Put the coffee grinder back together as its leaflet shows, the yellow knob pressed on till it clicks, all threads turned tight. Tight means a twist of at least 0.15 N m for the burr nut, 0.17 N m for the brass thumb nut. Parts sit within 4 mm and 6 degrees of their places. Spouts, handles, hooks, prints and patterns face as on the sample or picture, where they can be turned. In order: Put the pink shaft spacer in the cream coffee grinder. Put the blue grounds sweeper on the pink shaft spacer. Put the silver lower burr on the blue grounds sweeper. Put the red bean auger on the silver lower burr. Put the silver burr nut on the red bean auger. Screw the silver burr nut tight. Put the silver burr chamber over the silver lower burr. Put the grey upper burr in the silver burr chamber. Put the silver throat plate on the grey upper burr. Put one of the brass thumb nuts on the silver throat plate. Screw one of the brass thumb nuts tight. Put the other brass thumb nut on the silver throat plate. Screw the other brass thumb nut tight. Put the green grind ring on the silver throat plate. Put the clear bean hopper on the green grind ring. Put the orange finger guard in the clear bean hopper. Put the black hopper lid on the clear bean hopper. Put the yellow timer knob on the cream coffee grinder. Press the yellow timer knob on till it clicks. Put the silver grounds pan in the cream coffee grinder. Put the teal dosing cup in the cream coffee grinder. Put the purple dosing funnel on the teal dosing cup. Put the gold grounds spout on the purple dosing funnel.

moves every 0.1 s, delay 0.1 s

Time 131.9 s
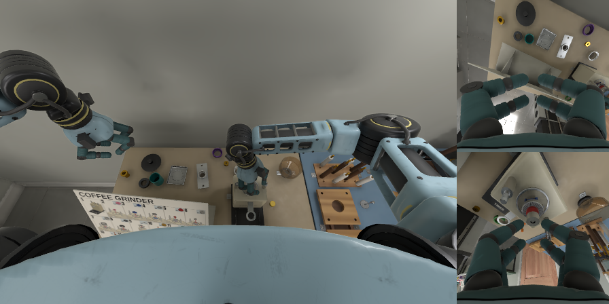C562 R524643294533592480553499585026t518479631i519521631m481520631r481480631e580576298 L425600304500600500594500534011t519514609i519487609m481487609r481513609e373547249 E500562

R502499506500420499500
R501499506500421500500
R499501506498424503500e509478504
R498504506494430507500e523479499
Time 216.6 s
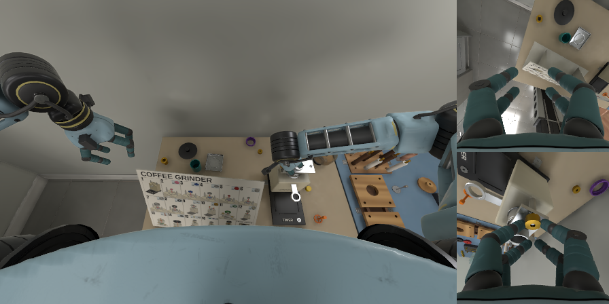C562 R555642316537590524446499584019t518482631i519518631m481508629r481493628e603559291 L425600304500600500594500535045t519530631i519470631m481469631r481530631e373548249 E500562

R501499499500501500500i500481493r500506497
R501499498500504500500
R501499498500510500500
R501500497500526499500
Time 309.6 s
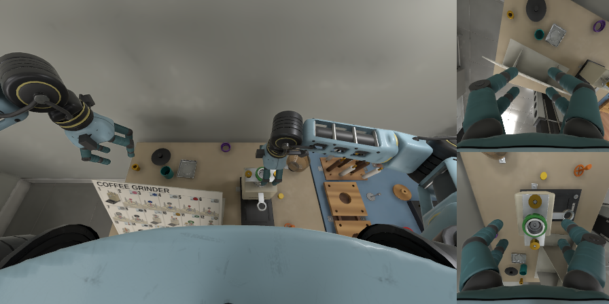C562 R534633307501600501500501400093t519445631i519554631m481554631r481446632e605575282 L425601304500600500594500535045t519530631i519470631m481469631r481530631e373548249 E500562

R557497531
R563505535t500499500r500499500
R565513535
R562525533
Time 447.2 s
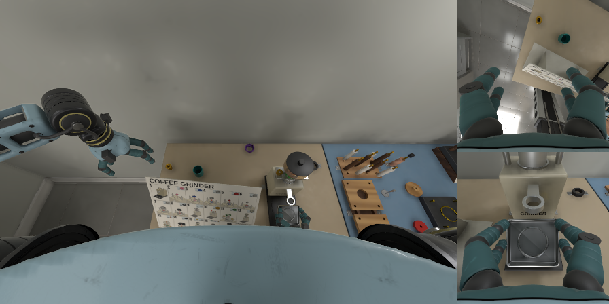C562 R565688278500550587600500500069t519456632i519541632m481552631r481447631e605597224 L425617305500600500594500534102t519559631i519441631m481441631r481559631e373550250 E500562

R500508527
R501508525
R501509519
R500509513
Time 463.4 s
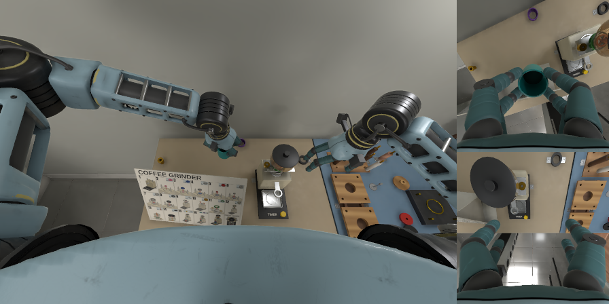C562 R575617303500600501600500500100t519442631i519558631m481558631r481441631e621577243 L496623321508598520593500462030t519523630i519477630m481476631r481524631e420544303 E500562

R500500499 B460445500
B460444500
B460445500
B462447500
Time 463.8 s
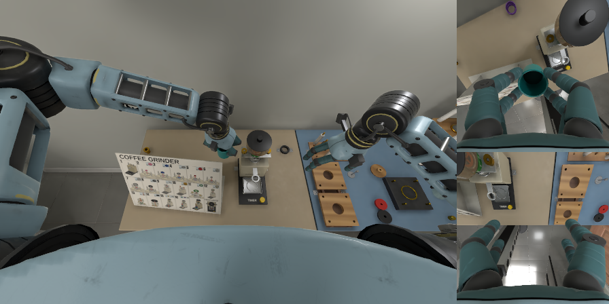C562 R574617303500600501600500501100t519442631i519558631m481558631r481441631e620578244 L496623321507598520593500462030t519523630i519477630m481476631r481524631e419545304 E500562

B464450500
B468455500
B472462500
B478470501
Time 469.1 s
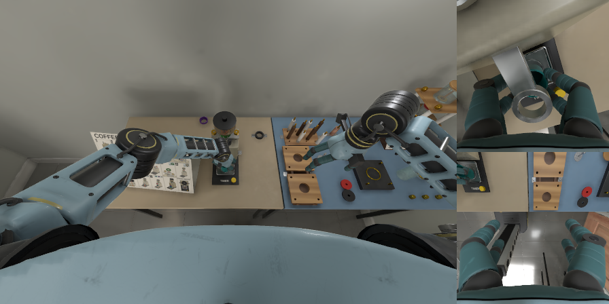C562 R574617303500600501600500500100t519442631i519558631m481558631r481441631e620578244 L495694337507598516592500461030t518523630i519477630m481476631r481524630e446587295 E500562

hold
hold
hold
hold
hold
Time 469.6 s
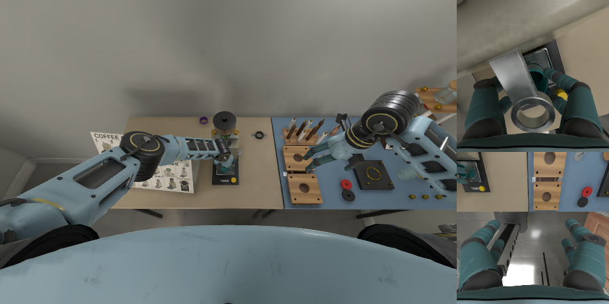C562 R574617303500600501600500501100t519442631i519558631m481558631r481441631e620578244 L495695337506598517592500461030t518523630i519477630m481476631r481524630e447589294 E500562

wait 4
L498499499
L498500499
L498501499
L499503499
L499504499
L499504499
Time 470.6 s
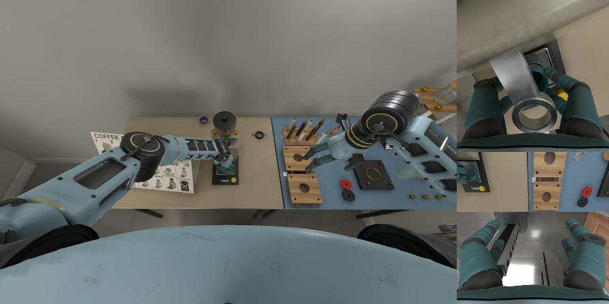C562 R574617303500600501600500501100t519442631i519558631m481558631r481441631e620578244 L495696337506598517592500461030t518523630i519477630m481476631r481524630e447589294 E500562

hold
hold
hold
L499499499
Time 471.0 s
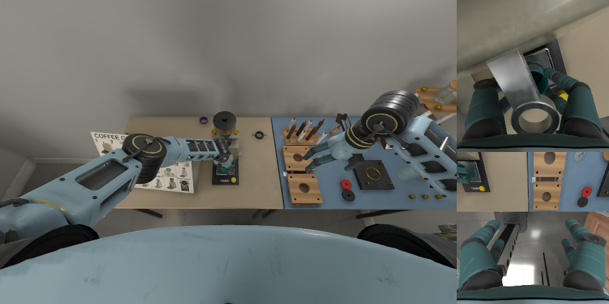C562 R574617304500600501600500501100t519442631i519558631m481558631r481441631e620578244 L495697338506598517592501461030t518523630i519477630m481476631r481524630e448590293 E500562

hold
hold
hold
hold
hold
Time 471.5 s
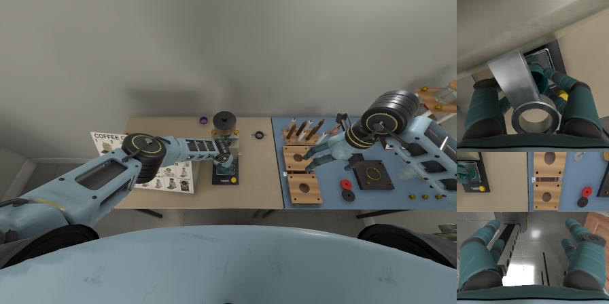C562 R574617303500600501600500500100t519442631i519558631m481558631r481441631e620578244 L495697338507598517592500461030t518523630i519477630m481476631r481524630e448590293 E500562

Lt500496499i500507498m500508498r500492498
L500500498t500499500i500502500m500502500r500498500
Lt500501500i500499500m500499500r500501500
Lt500503500i500497500m500497500r500503500
Lt500506500i500495500m500495500r500505500
Lt500511500i500489500m500490500r500511500
Lt500508500i500491500r500508500
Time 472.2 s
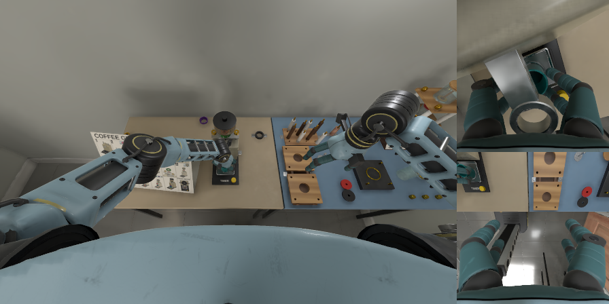C562 R574617303500600501600500501100t519442631i519558631m481558631r481441631e620578244 L495697337506598517592501461040t518528631i519472631m481472631r481528631e448590293 E500562

Li500494500m500495500
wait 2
L499498499
L499496499
L499493498
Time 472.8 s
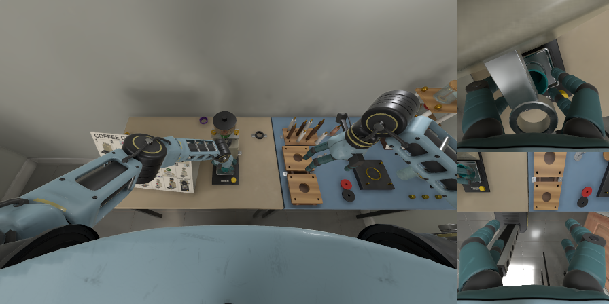C562 R574617303500600501600500501100t519442631i519558631m481558631r481441631e620578244 L495697337506598517592500461053t518535631i519465631m481466631r481535631e448590293 E500562

L499489494
L499486488
L498485481
L499486473
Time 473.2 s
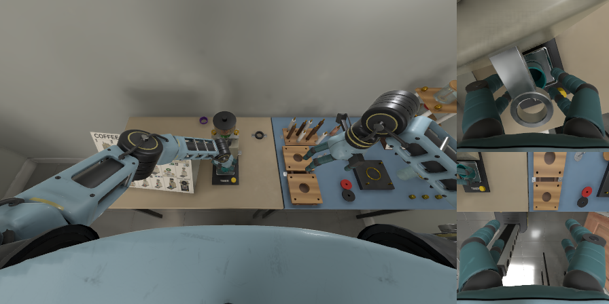C562 R574617303500600501600500501100t519442631i519558631m481558631r481441631e620578244 L495694336506598517592501461054t518535631i519465631m481466631r481535631e444586296 E500562

L497486468
L495485467499499500500
L488480468499496500500
L479473472498493500500
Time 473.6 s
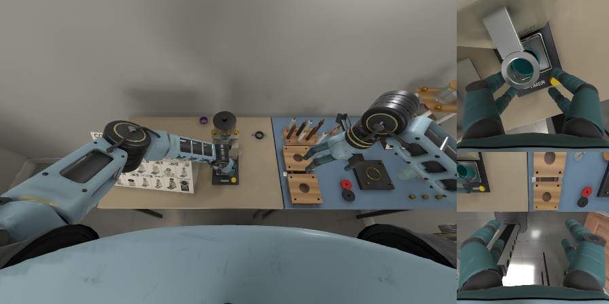C562 R574617303500600501600500501100t519442631i519558631m481558631r481441631e620578244 L495690328506598517592501462054t518535631i519465631m481466631r481535631e439583298 E500562

L467463477497490501500
L458455481496488501500
L451449483496486501500
L448447485496484501500
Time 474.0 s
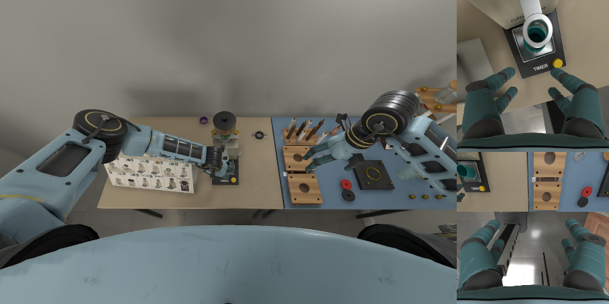C562 R574617303500600501600500501100t519442631i519558631m481558631r481441631e620578244 L487680320505599516595500470054t518535631i519465631m481466631r481535631e427576300 E500562

L447446485496484501500e443459490
L446445486495484501500
L446445486495484501500
L446445486495483501500
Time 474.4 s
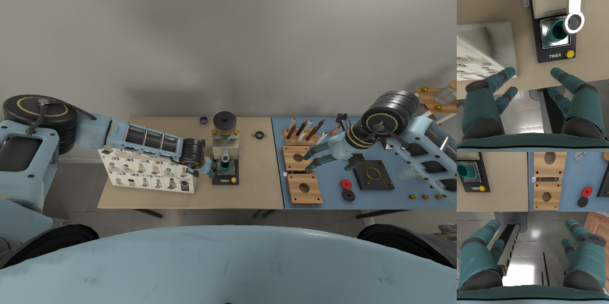C562 R574617303500600501600500501100t519442631i519558631m481558631r481441631e620578244 L471664316502599513599500486054t518535631i519465631m481466631r481535631e409564298 E500562

L446445485495483501500
L446445486495483500500
L446445486495484500500
L446446486495484500500
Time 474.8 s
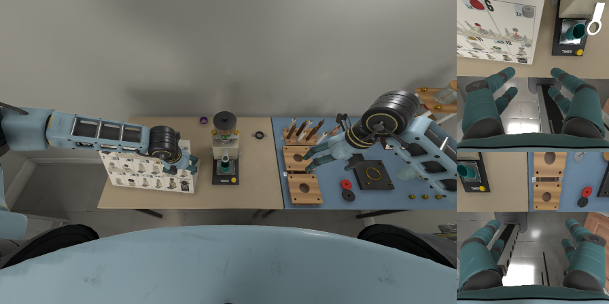C562 R574617303500600501600500501100t519442631i519558631m481558631r481441631e620578244 L455647312500600508600500504054t518535631i519465631m481466631r481535631e392553287 E500562

L446446485495484500500
L448447485495484500500
L451450486496485500500
L457456488496487500500
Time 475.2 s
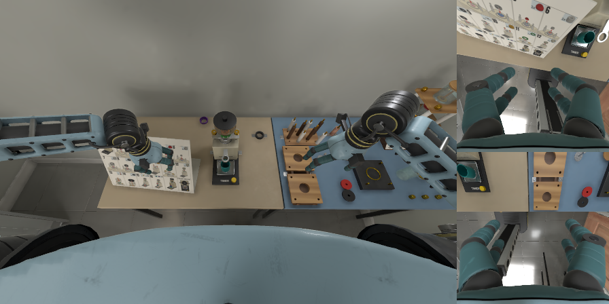C562 R574617304500600501600500501100t519442631i519558631m481558631r481441631e621578244 L438630308500600504598500521054t518535631i519465631m481466631r481535631e378548268 E500562

L466466490497490500500
L477476493497493500500
L486486495
hold
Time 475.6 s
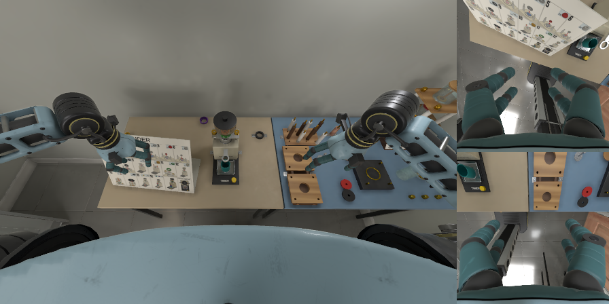C562 R574617304500600501600500501100t519442631i519558631m481558631r481441631e621578245 L427619305500600501595500532054t518535631i519465631m481466631r481535631e373549252 E500562

L497497499499499500500
L499499499
hold
hold
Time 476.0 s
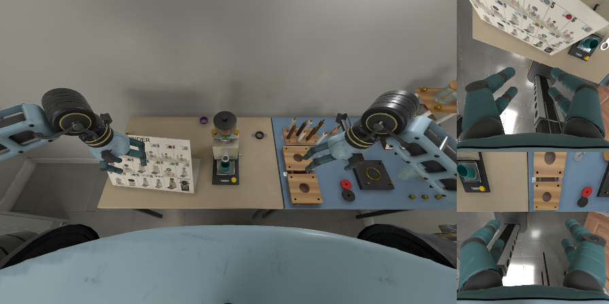C562 R574617304500600501600500500100t519442631i519558631m481558631r481441631e621578244 L425617304500600500594500534054t518535631i519465631m481466631r481535631e373549250 E500562

hold
hold
hold
L501500500
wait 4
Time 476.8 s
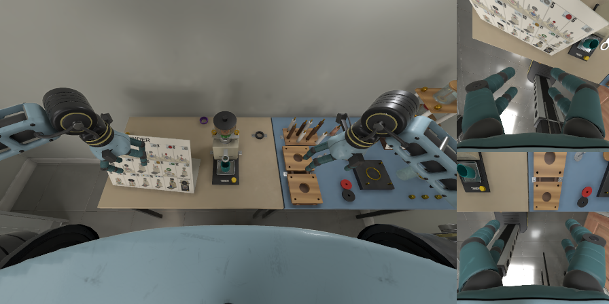C562 R574617304500600501600500501100t519442631i519558631m481558631r481441631e621578244 L426617305500600500594500534054t518535631i519465631m481466631r481535631e373549251 E500562

B502502500
B507506500
L499500499 B515513500
B522520500
B529527501
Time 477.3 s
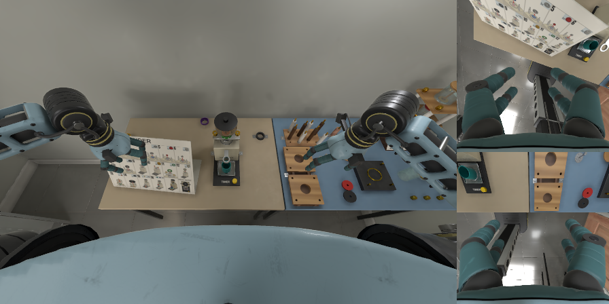C562 R574617304499600501600501501100t519442631i519558631m481558631r481441631e619578246 L425617305500600500594500534054t518535631i519465631m481466631r481535631e371549253 E500562

B535532501
B541536501
B545540500
B548544500
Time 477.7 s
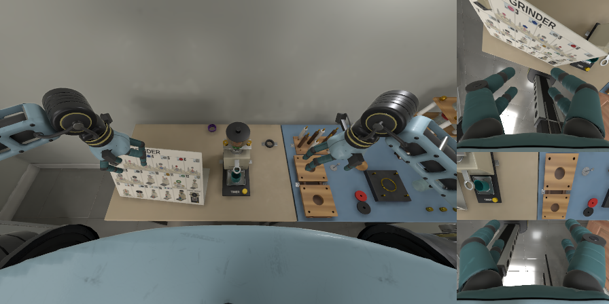C562 R574617304500600501600500501100t519442631i519558631m481558631r481441631e620578245 L425617305500600500594500534054t518535631i519465631m481466631r481535631e373549251 E500562

B551546500
B552547501
B553548501
B552547501
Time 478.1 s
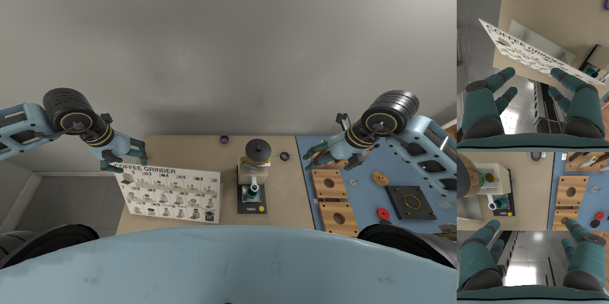C562 R574617304500600501600500501100t519442631i519558631m481558631r481441631e620578245 L425617305500600500594500534054t518535631i519465631m481466631r481535631e373549251 E500562

B550545501
B547543501
B543540500
B539535500
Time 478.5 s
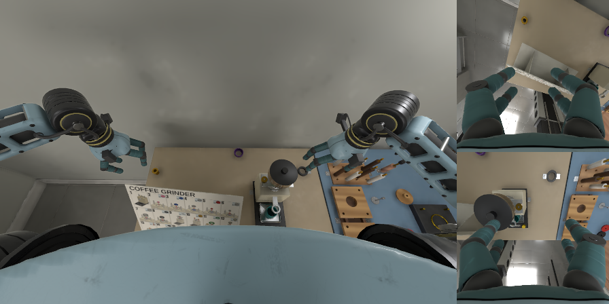C562 R574617303500600500600500500100t519442631i519558631m481558631r481441631e621578243 L426617304500600500594500534054t518535631i519465631m481466631r481535631e373549250 E500562

B533529500
B527524501
B520518500
B512511500
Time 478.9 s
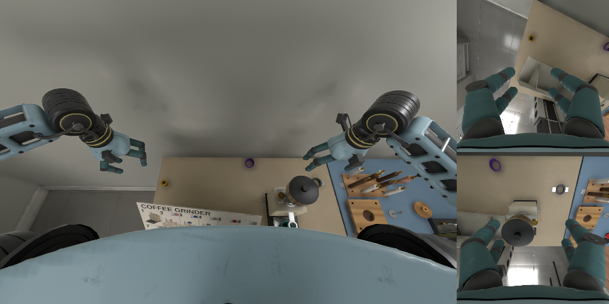C562 R575617303500600500600500500100t519442631i519558631m481558631r481441631e621578244 L426617304500600500594500534054t518535631i519465631m481466631r481535631e373549250 E500562

hold
hold
hold
hold
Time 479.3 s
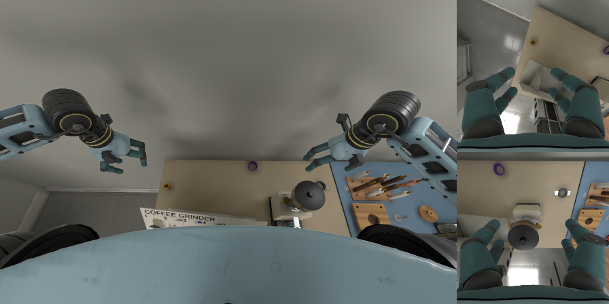C562 R575617303500600501600500500100t519442631i519558631m481558631r481441631e621578243 L426617304500600500594500534054t518535631i519465631m481466631r481535631e373549250 E500562

hold
hold
hold
hold
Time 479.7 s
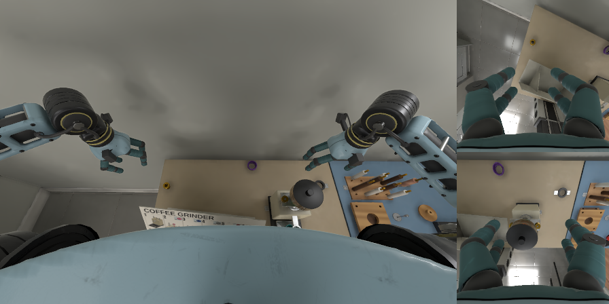C562 R574617304500600501600500501100t519442631i519558631m481558631r481441631e620578244 L425617305500600500594500534054t518535631i519465631m481466631r481535631e373549251 E500562

hold
hold
hold
hold
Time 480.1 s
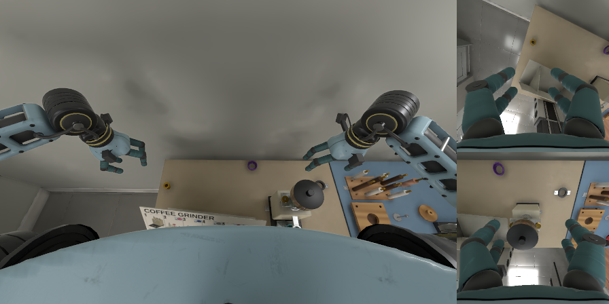C562 R574617304500600501600500501100t519442631i519558631m481558631r481441631e621578244 L425617305500600500594500534054t518535631i519465631m481466631r481535631e373549251 E500562

hold
hold
R496501498500504500500t500507500i500495500m500494500r500507500e501496504
R491502497500509500500t500513500i500489500m500488500r500513500e502493508
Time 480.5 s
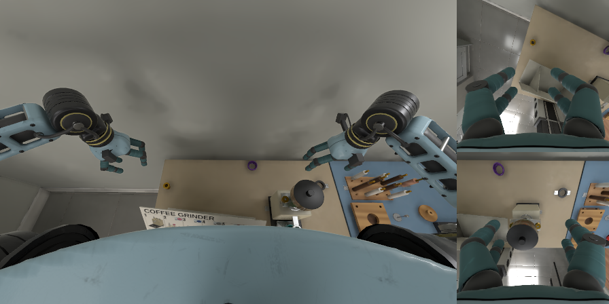C562 R574617304500600501600500501100t519442631i519558631m481558631r481441631e621578244 L425617305500600500594500534054t518535631i519465631m481466631r481535631e373549251 E500562

R481505497499520500500t500513500i500489500m500488500r500513500e501493516
R471507497499530500500t500513500i500489500m500488500r500513500e498499521
R463510498499541501500t500506500i500489500m500490500r500506500e491508527
R458512499499548501500t500505500i500496500m500495500r500506500e487514530
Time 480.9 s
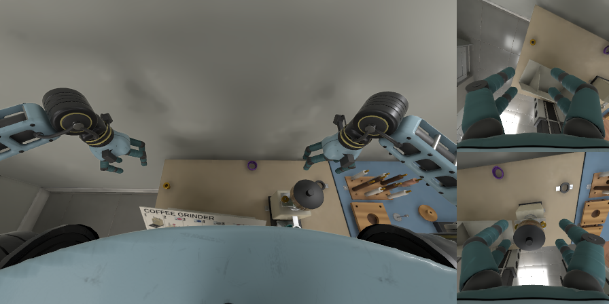C562 R570618303500600500599500484074t519457631i519547631m481546631r481455631e621576248 L425617305500600500594500534054t518535631i519465631m481466631r481535631e373549251 E500562

R456514501499553501500i500496500m500496500r500504500e483518532
R457514504499555502500t500503500m500497500r500504500e480519532
R459514508499555502500t500506500i500491500m500491500r500509500e477520530
R462515512499555502500t500500501i500498500m500499500r500501500e477518528
